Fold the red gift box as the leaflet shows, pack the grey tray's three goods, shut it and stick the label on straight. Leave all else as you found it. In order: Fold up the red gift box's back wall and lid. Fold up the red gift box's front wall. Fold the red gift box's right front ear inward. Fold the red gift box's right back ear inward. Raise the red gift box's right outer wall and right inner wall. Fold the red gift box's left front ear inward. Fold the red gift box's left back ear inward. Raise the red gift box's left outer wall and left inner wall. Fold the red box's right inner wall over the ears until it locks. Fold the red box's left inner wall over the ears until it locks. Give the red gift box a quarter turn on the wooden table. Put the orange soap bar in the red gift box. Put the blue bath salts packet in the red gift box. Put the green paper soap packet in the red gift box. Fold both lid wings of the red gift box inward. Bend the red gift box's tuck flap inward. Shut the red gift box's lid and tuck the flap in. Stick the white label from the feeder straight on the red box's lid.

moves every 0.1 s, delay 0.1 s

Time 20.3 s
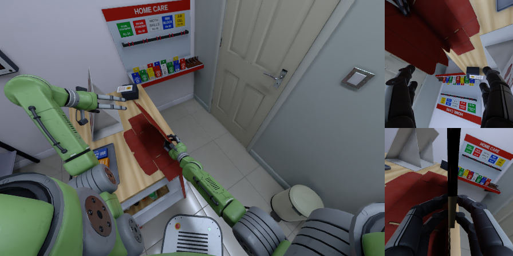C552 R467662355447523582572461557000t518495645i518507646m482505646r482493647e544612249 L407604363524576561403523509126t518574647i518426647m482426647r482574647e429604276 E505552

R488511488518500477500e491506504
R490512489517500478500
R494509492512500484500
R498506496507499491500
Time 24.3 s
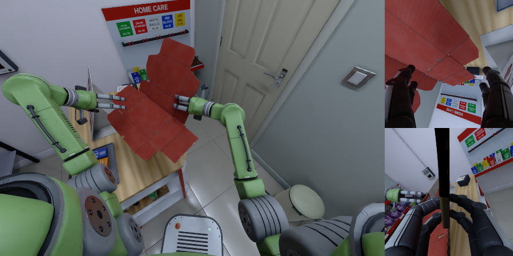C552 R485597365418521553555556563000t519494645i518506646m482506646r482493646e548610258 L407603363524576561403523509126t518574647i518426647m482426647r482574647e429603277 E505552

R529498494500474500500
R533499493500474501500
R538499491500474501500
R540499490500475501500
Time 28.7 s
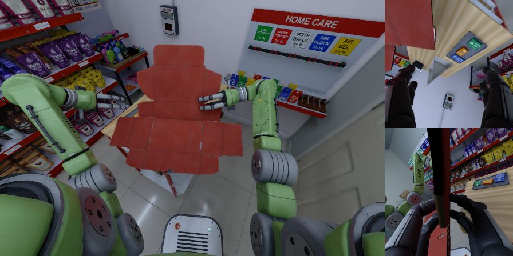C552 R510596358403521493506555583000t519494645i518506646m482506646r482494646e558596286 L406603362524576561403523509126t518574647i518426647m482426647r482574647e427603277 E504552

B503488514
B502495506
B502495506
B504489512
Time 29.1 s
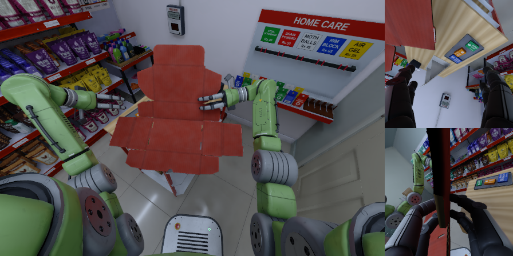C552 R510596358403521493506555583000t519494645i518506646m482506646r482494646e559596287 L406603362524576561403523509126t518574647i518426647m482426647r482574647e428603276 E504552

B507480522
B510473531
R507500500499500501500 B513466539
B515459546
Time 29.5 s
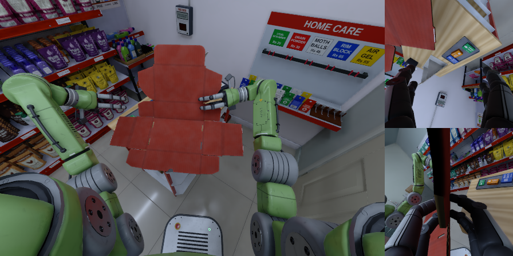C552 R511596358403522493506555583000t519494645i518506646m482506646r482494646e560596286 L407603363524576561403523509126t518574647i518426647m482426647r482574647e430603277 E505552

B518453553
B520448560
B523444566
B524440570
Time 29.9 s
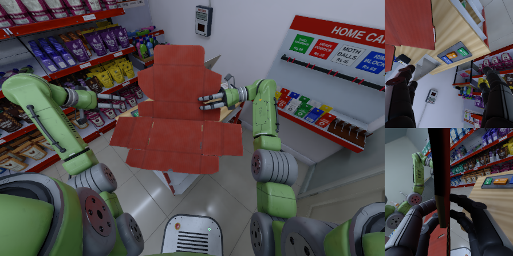C552 R511596358403521493506556583000t519494645i518506646m482506646r482494646e558596286 L407603363524576561403523509126t518574647i518426647m482426647r482574647e428603278 E505552

B526437573
B527433577
B528432579
B529431580
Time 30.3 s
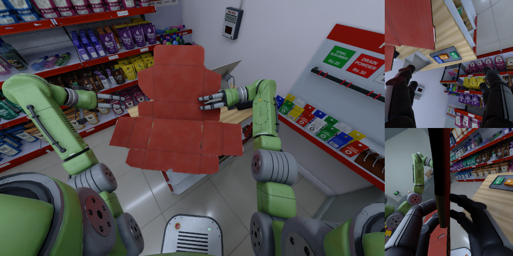C552 R511596358403521493506556583000t519494645i518506646m482506646r482494646e558596286 L407603363524576561403523509126t518574647i518426647m482426647r482574647e427603278 E505552

B529431580
B528432580
B527434577
B526436574
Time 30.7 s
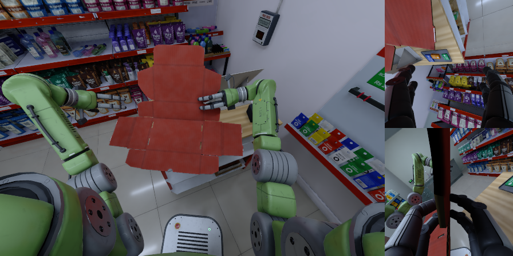C552 R510596358403521492506556583000t519494645i518506646m482506646r482494646e557596285 L406603363524576561403523509126t518574647i518426647m482426647r482574647e426603278 E504552

B525439571
Ri500465477m500465476 B523443567
B521448560
B519452555
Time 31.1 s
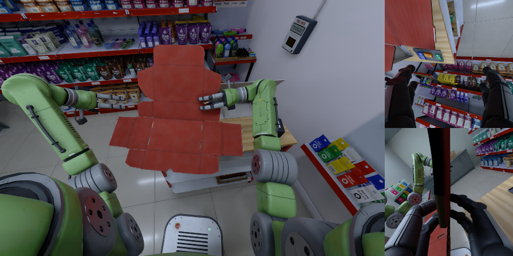C552 R510596358403521492506556583000t519494645i518506646m482506646r482494646e557596286 L406603362524576561403523509126t518574647i518426647m482426647r482574647e426603277 E504552

B516458548
B513465540
B510472532
B508479524
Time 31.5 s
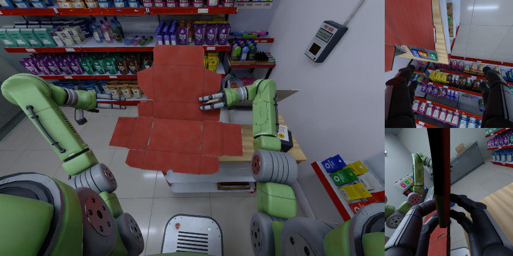C552 R510596358403521492506556583000t519494645i518506646m482506646r482494646e557596286 L406603362524576561403523509126t518574647i518426647m482426647r482574647e427603276 E504552

B505487516
B502494507
hold
hold
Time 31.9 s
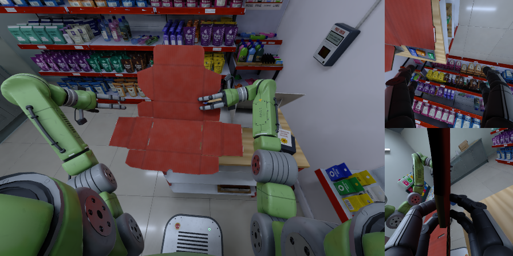C552 R510596358403521492506556583000t519494645i518506646m482506646r482494646e558596287 L406603362524576561403523509126t518574647i518426647m482426647r482574647e428603276 E504552

hold
hold
hold
R502510501
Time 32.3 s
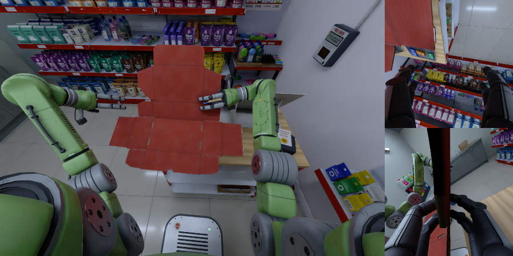C552 R510596358403521493506556583000t519494645i518506646m482506646r482494646e560596288 L407603362524576561403523509126t518574647i518426647m482426647r482574647e429603276 E505552

R501522502
R501535503500499500500
R501541505
R501546506500499500500e501518510 Le500499501
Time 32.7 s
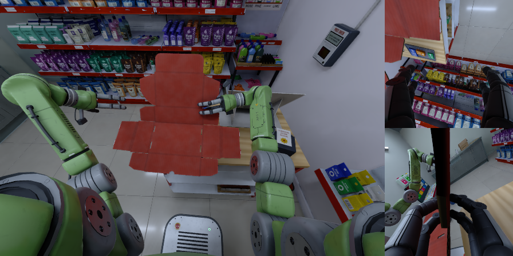C552 R511606360403521492505556583000t519494645i518506646m482506646r482494646e559598288 L407603362524576561403523509126t518574647i518426647m482426647r482574647e429603276 E505552

R501547506500499501500
R502547506500499501500
R502546506500499500500
R502546505500499500500
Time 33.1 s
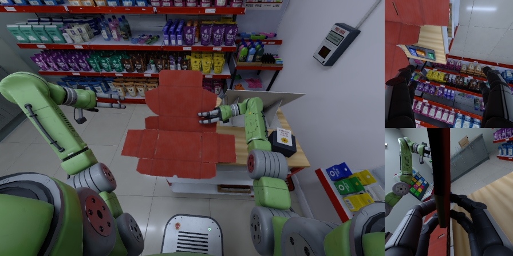C552 R511625363403521490503556583000t519494645i518506646m482506646r482494646e560604292 L407602362524576561403523509126t518574647i518426647m482426647r482574647e429602276 E505552

R501546505501499500500
R500546503503499499500
R499545500506498499500
R498543495509498500500
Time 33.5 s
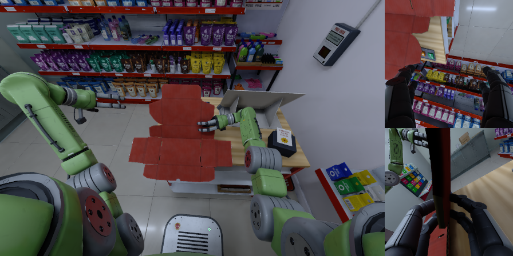C552 R511645365403521488501554584000t519494645i518506646m482506646r482494646e561609298 L407602362524576561403523509126t518574647i518426647m482426647r482574647e429602276 E505552

R498539492512498500500
R499527492511499499500
R500515493509500499500
R501506495506500500500
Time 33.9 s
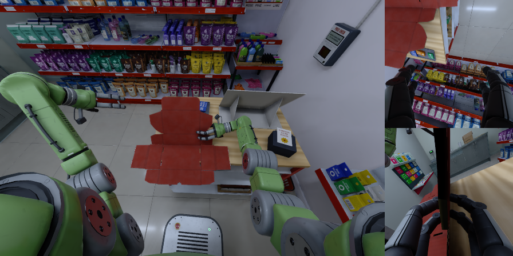C552 R510659363403523489499541591000t519494645i518506646m482506646r482494646e560615299 L407602362524576561403523509126t518574647i518426647m482426647r482574647e429602276 E505552

hold
hold
hold
Rt500512494i500481491m500481490r500521489
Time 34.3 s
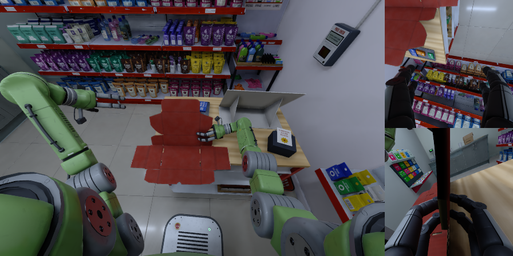C552 R510660362403524489499538593000t519494645i518506646m482506646r482494646e560616298 L407602362524576561403523509126t518574647i518426647m482426647r482574647e429602276 E505552

Rt500501500i500499500m500499500r500501500
Rt500499500i500501500m500501500r500499500
R500499498t500499500i500501500m500501500r500499500
Rt500498499i500501499m500501499r500499499
Rt500498499i500502499m500502499r500498499
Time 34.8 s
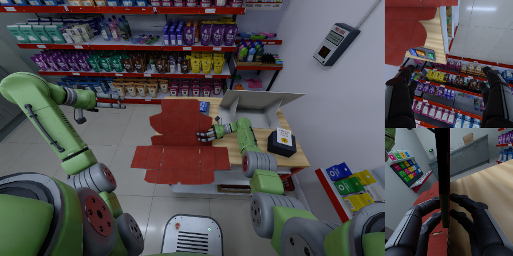C552 R510660362403524489499538593002t519492646i518509647m482508647r482491647e560616298 L407602362524576561403523509126t518574647i518426647m482426647r482574647e429602276 E505552

Rt500491500i500509499m500510499r500491499
Rt500490501i500510500m500511500r500490500
Rt500493501
Rm500504501
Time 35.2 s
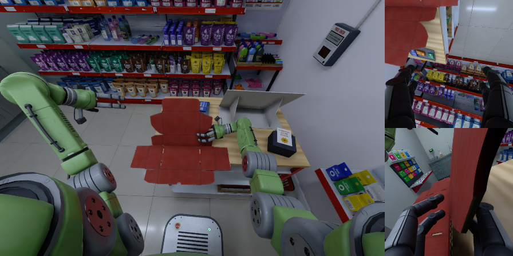C552 R510660362403524489499538593019t519483646i518517646m482517646r482483646e560616298 L407602362524576561403523509126t518574647i518426647m482426647r482574647e429602276 E505552

Rt500499500i500501500r500499500
hold
hold
R514497501497501500500t500494500i500505500m500505499r500494500 L512506496497500501500
R529494503495502500500t500491500i500509500m500509499r500491500 L526515493494500503500
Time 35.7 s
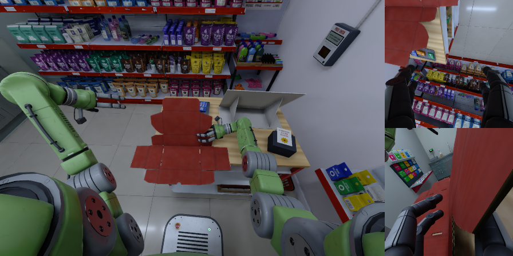C552 R510660362403524489499538593023t519481646i518520647m482519647r482481646e560616298 L407602362524576561403523509126t518574647i518426647m482426647r482574647e429602276 E505552

R546490502497502499500t500492500m500508500 L541523490491501504500
R554488498501501497500 L551528488489502505500
R551487487504499489500e517500484 L553531487488502505500e524522498
R542487476505498481500m500501500e505505469 L552531487488501505500e522520498
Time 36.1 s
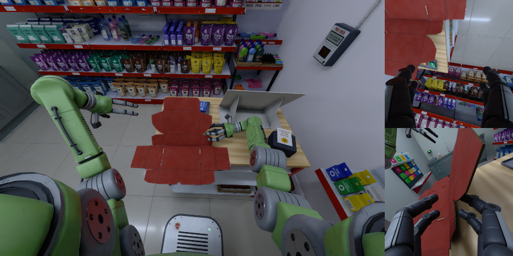C552 R526657363404525491502541591040t519472646i518528647m482527647r482473647e568612299 L421612359520584551402519508126t518574647i518426647m482426647r482574647e438606272 E505552

R530488468506497473500e494506461 L550532487488501505500e522515496
R519486466506497469500 L551532486488501505500
R499489466507497467500 L551536486488501504500
R480488469508496468500 L551535487488502504500
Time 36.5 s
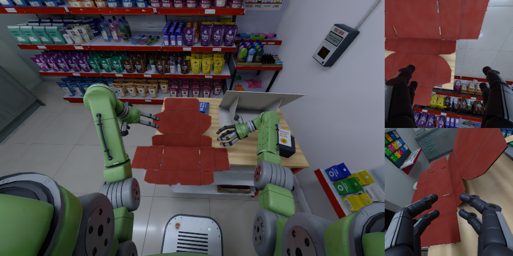C552 R540655352418557492512531594041t519472646i518528647m482528647r482472647e567615284 L442627353513592536401512506126t518574647i518426647m482426647r482574647e447615270 E504552

R469490473510497469500 L550536487488502504500
R466493477513498470500 L549537486489501504500
R471498479516498471500 L550538486490501504500
R480502480519499473500 L550537486491501503500
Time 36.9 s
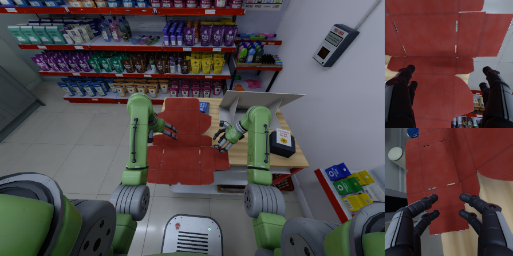C552 R532652342452588502519509598041t519472646i518528647m482528647r482472647e554619267 L464642348507598520400506506126t518574647i518426647m482426647r482574647e454617268 E505552

R489508479522500477500 L550537485491501503500
R494512475525500480500 L548537485491501503500
R491513464526500482500 L541532487492501503500
R486511455526501483500 L532524490494501502500
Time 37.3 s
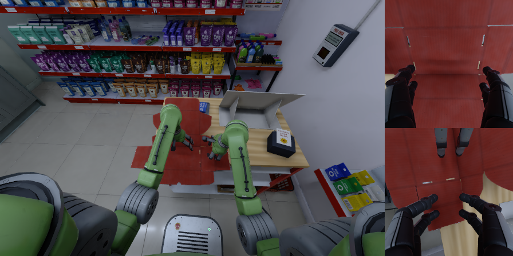C552 R527656334484594530515472595041t519472646i518528647m482528647r482472647e550631247 L484658342502600506400501506126t518574647i518426647m482426647r482574647e460619268 E505552

R485507455523501485500e536514445 L518513494e506500504
R487504464518500489500 L506504497499500500500
R492502479510500494500
hold
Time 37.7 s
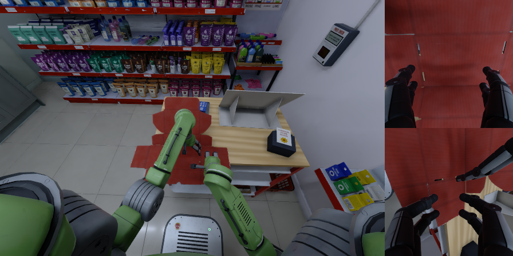C552 R521658318503581559507441580041t519472646i518528647m482528647r482472647e563636225 L493664340499600500400499507126t518574647i518426647m482426647r482574647e463618271 E504552

hold
hold
R499499499
L500499499
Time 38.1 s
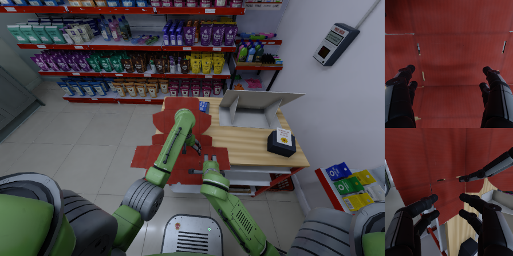C552 R521658316504579561506438579041t519472646i518528647m482528647r482472647e565636223 L493664340500600500400500507126t518574647i518426647m482426647r482574647e463618270 E505552

B497502501
B488508504
B474517508
R497498496 B462524512
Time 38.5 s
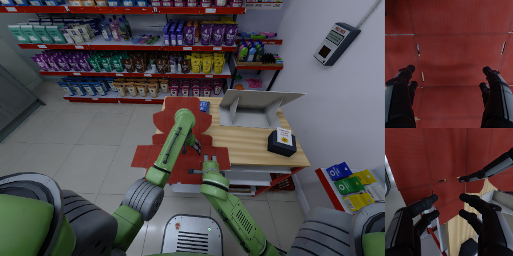C552 R520658315504579561506439579041t519472646i518528647m482528647r482472647e564636222 L492664339499600500400499507126t518574647i518426647m482426647r482574647e462618269 E504552

B455528515
B455528515
B461524512
B474516508
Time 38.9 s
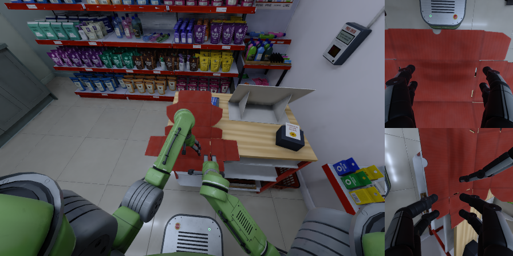C552 R521657315504579562505438578041t519472646i518528647m482528647r482472647e566636224 L493663339500600500400500507126t518574647i518426647m482426647r482574647e464618271 E505552

B489507504
hold
hold
hold
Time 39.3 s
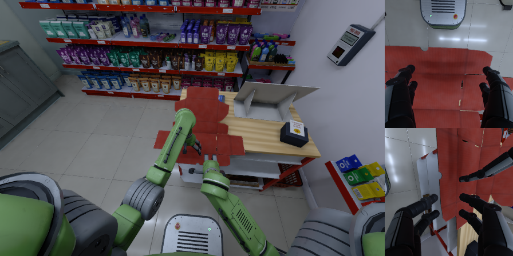C552 R522658317505579562506438578041t519472646i518528647m482528647r482472647e566636225 L493664341500600500400500507126t518574647i518426647m482426647r482574647e465618273 E505552

hold
hold
hold
hold
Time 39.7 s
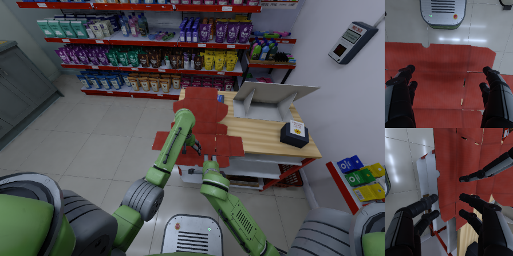C552 R521658315504579561506439579041t519472646i518528647m482528647r482472647e565636223 L492664339500600500400500507126t518574647i518426647m482426647r482574647e463618270 E504552

hold
hold
hold
R499497499 L499497499
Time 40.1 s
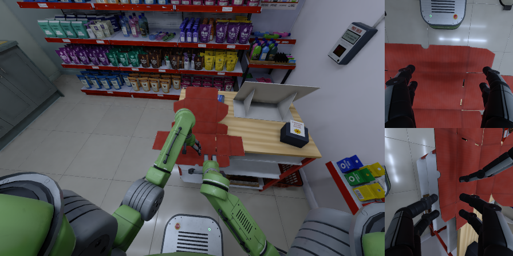C552 R521658316504579561506439579041t519472646i518528647m482528647r482472647e565636223 L493664340500600500400500507126t518574647i518426647m482426647r482574647e463618270 E505552

R499490498e500491500 L499490498e500491500
R499482498e500482500 L499482498e500482500
R500476499e500477500 L500476499e500477500
R500475499e499478501 L500476499e500477501
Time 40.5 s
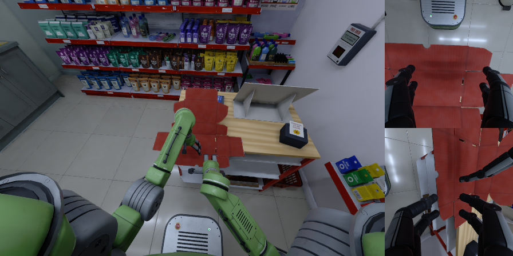C552 R521657316504579561506438579041t519472646i518528647m482528647r482472647e565636224 L493663340500600500400500507126t518574647i518426647m482426647r482574647e463618271 E505552

R500477499e500478500 L500477499e500478500
R500485499e501481499 L500484499e500483500
hold
R500499499
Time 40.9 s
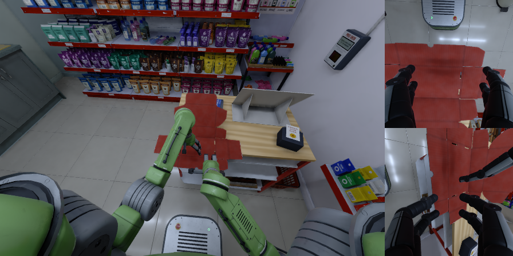C552 R521657316504579561506439579041t519472646i518528647m482528647r482472647e565636223 L493663340500600500400500507126t518574647i518426647m482426647r482574647e463618271 E505552

hold
hold
hold
R501513500 L500505511
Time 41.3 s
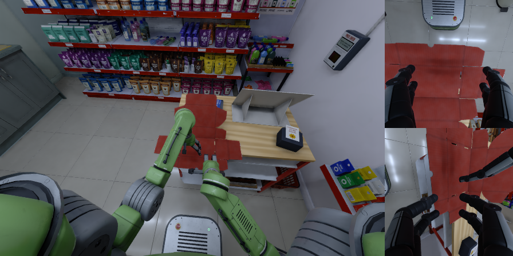C552 R521658316504579561506439579041t519472646i518528647m482528647r482472647e565636223 L493664340500600500400500507126t518574647i518426647m482426647r482574647e463618271 E505552

R504529501 L500512524
R507547503 L500519538
R508556504 L500524547
R508556507 L501526552
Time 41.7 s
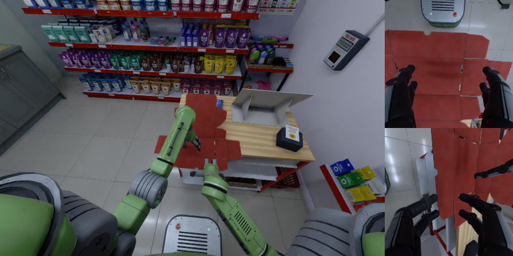C552 R523672317505579561506439579041t519472646i518528647m482528647r482472647e567637221 L493670351499600499400499507126t518574647i518426647m482426647r482574647e465619279 E505552

R507547511 L501527550501501499500
R506531518501501500500 L500530539
R504515523 L499533527
R502504523 L499527513502500500500
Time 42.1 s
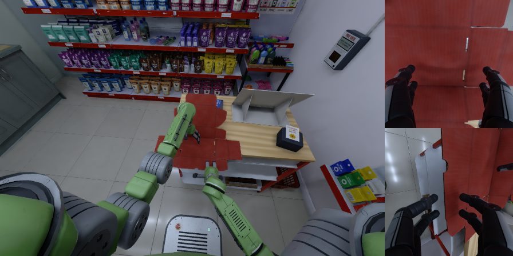C552 R526689323505579562506438578041t519472646i518528647m482528647r482472647e564639218 L493682369500600498400500508126t518574647i518426647m482426647r482574647e469617295 E504552

R501500519 L500517504
R501498511 L500511499
R500498503 L500507499
L500507498
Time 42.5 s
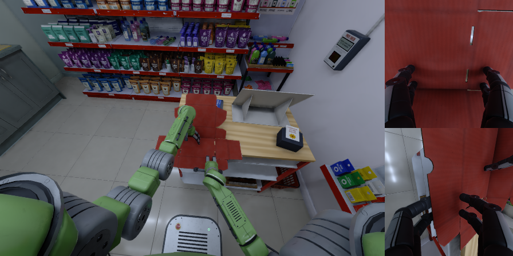C552 R526689330505579562506438578042t519471646i518528647m482528647r482472647e560641223 L493688372500600500400500508126t519574646i518426646m482426646r482575646e470618299 E505552

hold
hold
hold
Rt500502500
R499499501 Lt500498501r500498501
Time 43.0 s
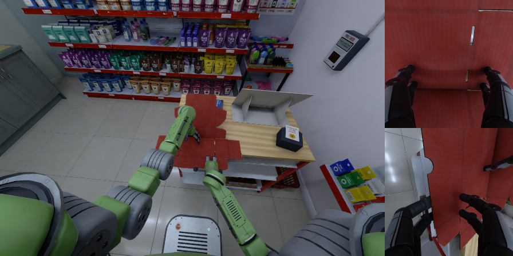C552 R526689331505578562506438578042t519471647i518528647m482528647r482472647e560641224 L493688373500600501400500508126t519575646i518426646m482426646r482575646e470618300 E505552

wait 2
R499500501
Rt500503500
R499499501 Lt499498501
R500493501499500500500 Li500501501
R500485503 Lr500497501
R501477506498500500500
R501472509496500500500
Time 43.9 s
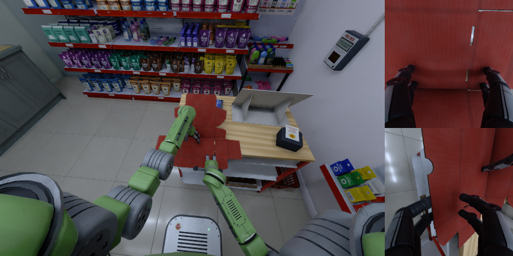C552 R526687331505579561506439579042t518471647i518528647m482528647r482472647e559641225 L493688373500600501400500508126t518575647i518426647m482426646r482575646e470618300 E505552

R501470515495500501500t500504499 Lt500497501
R501472521495500501500 L499509497r500499500
R501477526494500501500t500505499 Lr500501500
R501482528494500500500 Lt499497501i500502500
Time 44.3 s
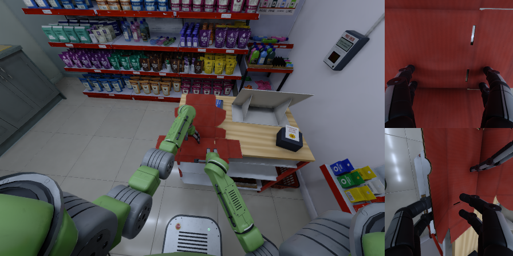C552 R527676336504583556506444582043t518470647i518528647m482528647r482469647e555641232 L493688374500600500400500507126t519575646i518425647m482426647r482573647e470618301 E505552

R501488531494500500500t500506499
R502495532495501500500r500504500
R502501532496501501500
R502507531497500501500t500507498r500504499
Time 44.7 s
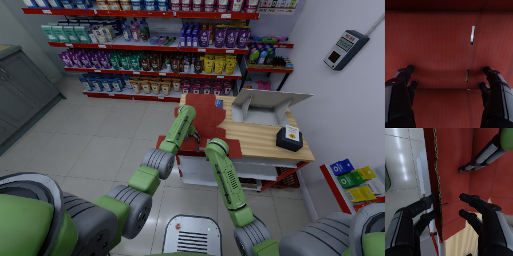C552 R527672347504587549506451587043t518470647i518528647m482528647r482469647e549639247 L493688373500600500400500507126t519575646i518425646m482426646r482574647e470618300 E505552

R501513530497500501500r500504499 Li500503501r500501499
R501517527497500500500 Lt499497501
R501513518r500505499
R500510509t500502500
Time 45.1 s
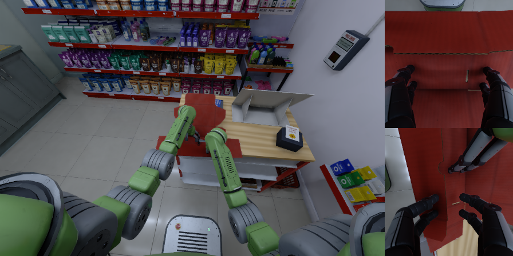C552 R528677359503590544506456589039t518474646i518528647m482528647r482470647e546638259 L493688373500600501400500507126t518574647i518426646m482425646r482574646e470618300 E505552

R500511506t500502501r500506500 Li500502502m500501501
R500510505t500501501 Lt501497501r500499501
R500502498499501500500r500506500 Lm500502501
R499493489498501500500t500500502
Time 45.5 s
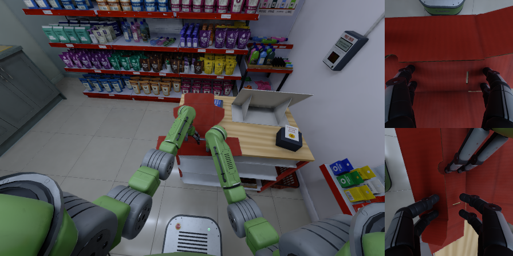C552 R528677361503590543506457590038t518475645i518528647m482528647r482471646e546637262 L493688374500600501400500508126t517574646i518426647m482425647r482575646e470618301 E505552

R498488481497501500500t500498502 Lt501497501r500498501
R497487474496500500500t500497502
R497492471495500500500t500497501r500499500
R497497470494500500500t501497500r500497500 Li500503501m500503501
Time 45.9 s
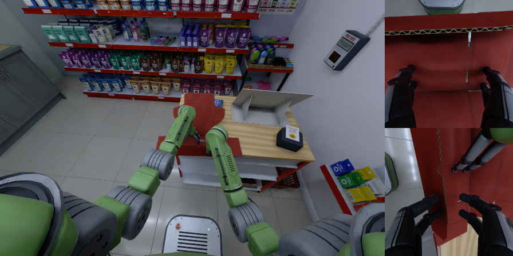C552 R528673353502592539507461592039t518474647i518528647m482528647r482476646e546636257 L493688373500600500400500508126t519574646i518425647m482425646r482575646e470618300 E505552

R498499473494500500500r500496500
R498496476495500500500t500499499e502500489 Lr500497501
R499486483e501498494
R499477489e499496500 Lm500503501
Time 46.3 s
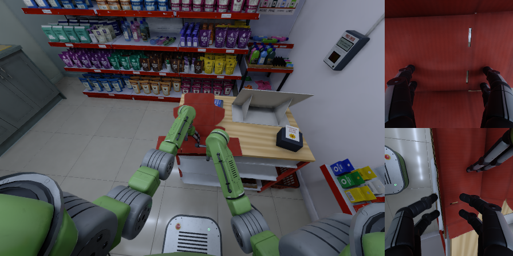C552 R527671342502595532507468594042t519471647i518528647m482528647r482472646e547636252 L493688373500600500400500508126t519574646i518426647m482425646r482575646e470618300 E505552

R499476494 Li500503501
R500482497 Li500504500m500504501
R500490498 Lt500497502
Lr500496501
